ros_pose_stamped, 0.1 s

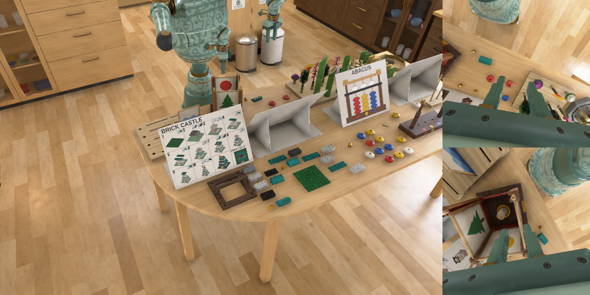R 405 -103 279, 1 -1 -100, -84 54 -1, 28. L 376 278 330, 0 0 -100, 1 100 0, 40. Base. Camera 1681 -1052 1209, -59 42 -69, 60 80 -2
right_pose: {position: {x: 0.4053, y: -0.1028, z: 0.2791}, orientation: {x: -0.479, y: 0.878, z: -0.007, w: 0.001}}
right_gripper: {position: 0.0276}
left_pose: {position: {x: 0.3758, y: 0.2783, z: 0.3298}, orientation: {x: -0.005, y: -1.000, z: 0.000, w: 0.001}}
left_gripper: {position: 0.0404}
base: {forward: 0.0000, left: 0.0000, turn_left: 0.000}

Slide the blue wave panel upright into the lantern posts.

right_pose: {position: {x: 0.4094, y: -0.1486, z: 0.2856}, orientation: {x: -0.510, y: 0.860, z: -0.007, w: 0.001}}
left_pose: {position: {x: 0.3759, y: 0.2775, z: 0.3300}, orientation: {x: -0.005, y: -1.000, z: 0.000, w: 0.001}}
base: {forward: 0.0000, left: 0.0002, turn_left: 0.000}
